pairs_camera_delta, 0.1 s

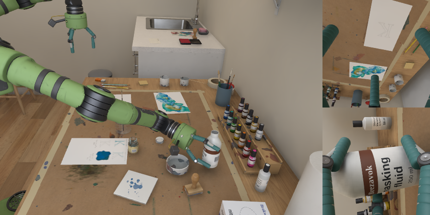R 178 157 832, 83 47 -30, -49 87 3, 74. L -348 -250 1062, -4 87 50, -75 -36 56, 102. Camera 622, 4 -86 -50

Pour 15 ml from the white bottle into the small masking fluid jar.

R: position x=-38 y=-22 z=+1 rotation rx=-6.1 ry=-8.4 rz=-4.9 grip=-2 | L: position x=-1 y=+0 z=-1 rotation rx=+0.0 ry=+0.1 rz=+0.0
